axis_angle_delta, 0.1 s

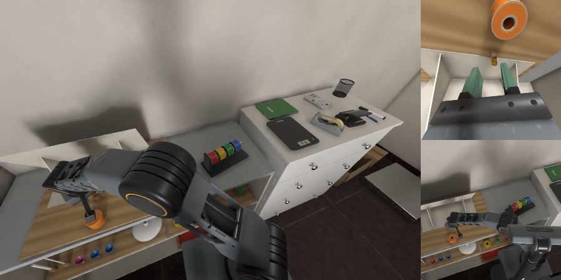R 407 470 113, 31 18 -93, -48 88 1, 38. Base. Camera 18 143 658, 67 -21 -71, -30 -95 0

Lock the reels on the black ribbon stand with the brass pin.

position: 0.0 0.5 -0.1; rotation: -0.14 -0.43 0.89 1.1; gripper: 3.5
base: 0.0 0.0 0.0
